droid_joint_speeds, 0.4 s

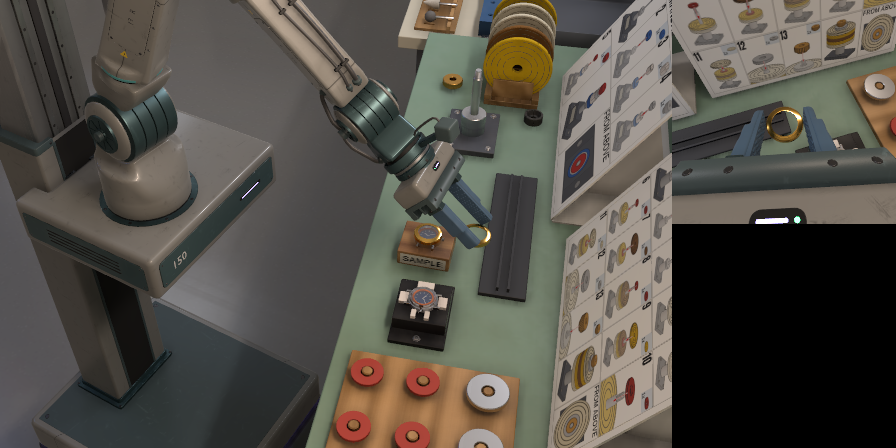R joints 8 16 17 124 38 -10 142, 617 68 1007, 74 7 -67, 9 -100 0, 43. Torso joints 491. Camera 904 -754 1823, -39 62 -69, 86 51 -2

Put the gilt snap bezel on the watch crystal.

[0.46, 0.02, 0.20, 0.30, -0.51, -0.29, 0.50, 0.62, 0.000]
